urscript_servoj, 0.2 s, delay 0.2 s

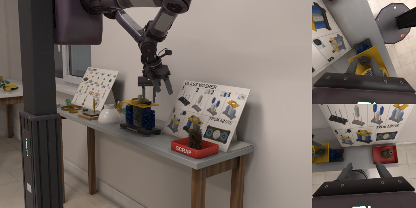R joints 89 72 -121 137 -50 -44 -40, 367 -231 996, 43 0 -90, 1 -100 0, 71. L joints 93 -3 -130 81 -51 8 -127, 445 -24 916, 0 0 -100, -84 54 0, 38. Torso joints 873. Base. Camera -641 -1403 1221, 62 76 -18, 77 -63 1
servoj([1.5526, 1.2506, -2.1147, 2.3933, -0.8668, -0.7764, -0.6923]) # right
rq_move(90) # right
servoj([1.6171, -0.0496, -2.2615, 1.4169, -0.8897, 0.1416, -2.2125]) # left
rq_move(167) # left
set_torso([0.873])
set_base([0.000, 0.000, 0.0000])

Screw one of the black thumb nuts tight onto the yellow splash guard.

servoj([1.5527, 1.2511, -2.1147, 2.3928, -0.8662, -0.7757, -0.6936]) # right
servoj([1.5385, 0.0262, -2.1026, 1.4086, -1.0404, 0.0495, -1.6059]) # left
set_base([0.000, 0.000, 0.0001])
